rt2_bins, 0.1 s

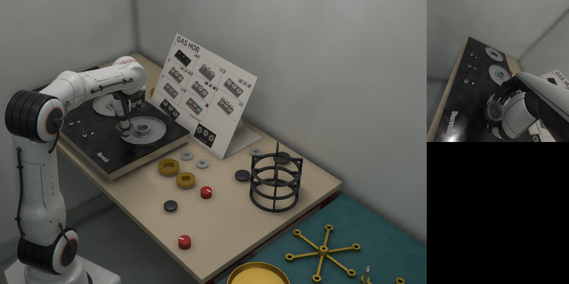R 589 166 131, -2 -1 -100, 74 68 -2, 50, tips 21 30 176, 33 101 178, 8 102 178, -14 61 79, -31 60 72. Base. Camera -546 -810 1187, 69 39 -61, 49 -87 0

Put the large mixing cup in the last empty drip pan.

0 129 128 128 128 128 128 189 128 128 128 128 128 128 128 128 128 128 128 128 128 128 128 135 147 128
